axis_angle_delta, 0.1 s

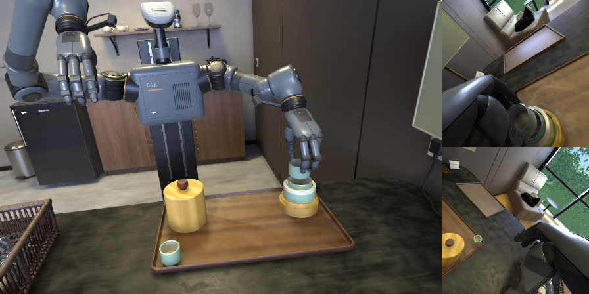R 569 -214 362, 0 0 -100, 100 0 0, 96, tips 17 -13 122, 29 106 123, 6 107 125, -18 107 121. L 692 254 142, 1 0 -100, -100 -1 -1, 47, tips 17 -14 124, 26 -77 125, 6 -78 125, -13 -42 56. Camera 1235 -99 453, -89 24 -38, 29 95 -7

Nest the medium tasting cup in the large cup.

right position: 0.0 0.0 0.0
left position: 0.2 -0.1 -1.4; gripper: 3.2; thumb: 0.2 -1.7 -0.2; index: -0.1 0.8 -0.1; middle: 0.0 0.8 -0.2; ring: 0.0 0.0 0.1
